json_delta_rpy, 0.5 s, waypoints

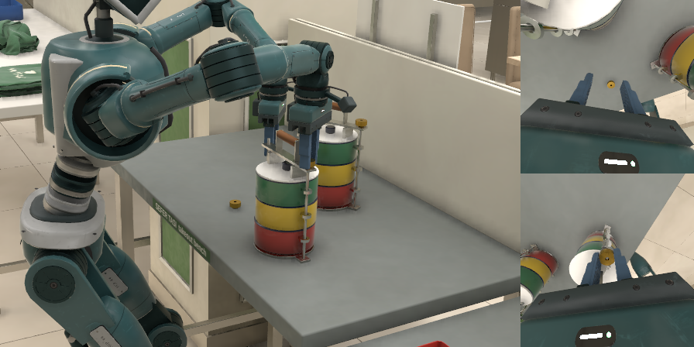R 429 -197 1044, 0 0 -100, -57 -82 0, 24. L 403 99 971, 0 0 -100, -33 -94 0, 50. Base. Camera 101 -1680 1584, 14 92 -35, 99 -14 3

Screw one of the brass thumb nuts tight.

{"right": {"position": {"x": 0.4, "y": -1.1, "z": 0.1}, "rotation": {"roll": -0.4, "pitch": 0.3, "yaw": -63.8}, "grip": 0.00}, "left": {"position": {"x": 0.1, "y": -0.2, "z": -0.1}}, "base": {"forward": 0.1, "left": -0.3, "turn_left": 0.0}}
